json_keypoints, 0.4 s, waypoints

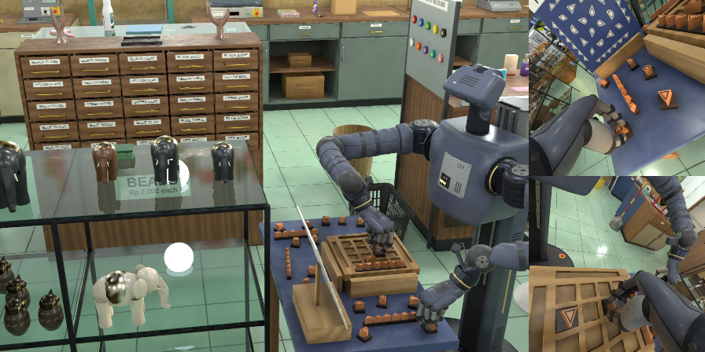R 422 50 871, 3 0 -100, -55 84 -1, 8, tips 16 31 124, 25 56 125, 6 52 125, -11 42 56, -22 42 51. L 453 343 808, 1 0 -100, -96 28 -1, 11, tips 15 -32 125, 24 -58 126, 6 -58 125, -10 -40 66, -21 -39 60. Camera 1412 1379 1828, -38 -83 -41, -91 42 0
{"right": {"points": [418.6, 50.2, 990.7, 429.4, 38.7, 870.9, 414.1, 62.2, 870.6], "thumb": [15.8, 30.9, 124.4], "index": [24.6, 55.6, 125.4], "middle": [5.7, 52.4, 125.3], "ring": [-10.5, 42.3, 55.7], "little": [-22.2, 42.1, 50.8]}, "left": {"points": [452.8, 343.2, 927.8, 438.8, 347.3, 807.7, 468.1, 338.7, 807.9], "thumb": [15.1, -32.3, 124.8], "index": [24.2, -57.5, 125.7], "middle": [6.0, -58.1, 125.3], "ring": [-9.9, -40.1, 65.9], "little": [-21.4, -38.7, 59.7]}}

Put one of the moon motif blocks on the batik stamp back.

{"right": {"points": [418.4, 50.7, 983.7, 427.1, 42.6, 863.9, 416.2, 59.3, 863.6], "thumb": [15.7, 41.5, 121.5], "index": [22.7, 48.8, 122.8], "middle": [5.5, 47.1, 122.5], "ring": [-10.8, 42.5, 55.6], "little": [-21.7, 42.1, 50.6]}, "left": {"points": [452.8, 343.7, 927.7, 443.8, 346.3, 807.6, 463.0, 340.7, 807.7], "thumb": [16.1, -42.4, 122.1], "index": [22.8, -54.7, 124.1], "middle": [6.4, -53.9, 123.1], "ring": [-9.9, -40.2, 61.8], "little": [-20.4, -39.3, 55.5]}}
